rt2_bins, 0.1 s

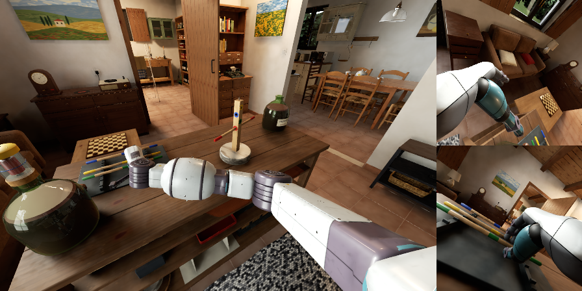R 951 52 39, 61 3 -79, 79 5 61, 21, tips 21 38 153, 34 79 155, 10 80 155. L 649 532 359, 78 -36 -51, -23 -92 31, 119, tips 21 14 152, 30 -130 154, 6 -130 154. Base. Camera 244 -39 525, 75 -37 -55, -44 -90 0

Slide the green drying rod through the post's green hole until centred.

0 128 128 128 128 128 128 205 129 127 129 128 128 128 128 128 128 128 128 128 128 128 128 0 128 128 128 128 128 128 128 128 128 128 128 128
